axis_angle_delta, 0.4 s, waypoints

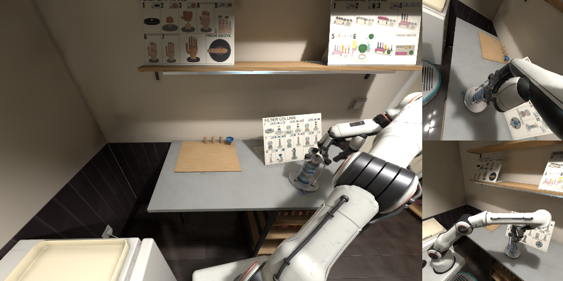R 410 -479 1126, 0 1 -100, 66 75 1, 15, tips 21 48 176, 34 85 178, 9 85 178, -14 57 94, -30 56 85. Base. Camera 28 139 1553, 81 -14 -57, -17 -99 0

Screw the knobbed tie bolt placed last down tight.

position: 0.0 0.1 -1.4; rotation: -0.01 0.02 -1.00 9.6; gripper: 1.6; thumb: 0.0 0.1 0.0; middle: 0.0 -0.1 0.0; ring: 0.0 0.0 0.0; little: 0.0 0.0 0.0
